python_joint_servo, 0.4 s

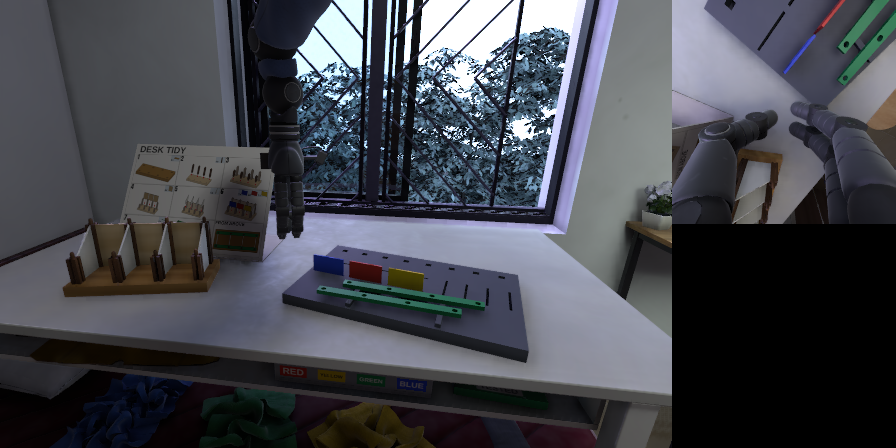R joints 105 39 -122 100 -69 9 -66, 774 -280 129, -3 -2 -100, -82 -57 4, 15, tips 0 -20 177, 15 18 178, -15 18 178. Torso joints 727. Base. Camera 147 -626 367, 89 34 -31, 36 -93 1
arm.servo_j([1.837, 0.681, -2.124, 1.739, -1.198, 0.153, -1.151])
arm.gripper.move(0.015)
arm.move_thumb(0.000, -0.020, 0.177)
arm.move_index(0.015, 0.018, 0.178)
arm.move_middle(-0.015, 0.018, 0.178)
torso.move(0.727)
base.move(0.000, 0.000, 0.000)

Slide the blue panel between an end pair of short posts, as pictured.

arm.servo_j([1.811, 0.721, -2.121, 1.684, -1.196, 0.150, -0.936])
arm.gripper.move(0.016)
